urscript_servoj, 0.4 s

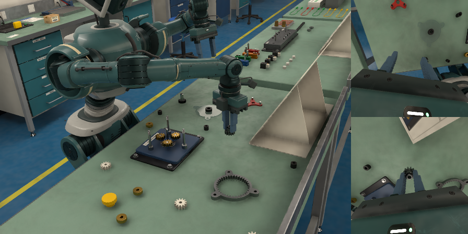R joints 102 9 -107 73 -74 79 -9, 520 -13 82, 1 0 -100, 94 -35 1, 20. L joints 149 96 -115 141 -72 104 29, 272 324 190, 19 -7 -98, -35 -94 0, 61. Torso joints 354. Base. Camera 929 -966 669, -48 74 -46, 85 51 -6
servoj([1.7880, 0.1604, -1.8719, 1.2672, -1.2913, 1.3837, -0.1643]) # right
rq_move(209) # right
servoj([2.6005, 1.6734, -2.0136, 2.4603, -1.2601, 1.8219, 0.5046]) # left
rq_move(113) # left
set_torso([0.354])
set_base([0.000, 0.000, 0.0000])

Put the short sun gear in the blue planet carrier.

servoj([1.9284, 0.3037, -1.8330, 1.5338, -1.2307, 1.4381, -0.1258]) # right
rq_move(221) # right
servoj([2.6010, 1.6711, -2.0132, 2.4605, -1.2586, 1.8214, 0.5066]) # left
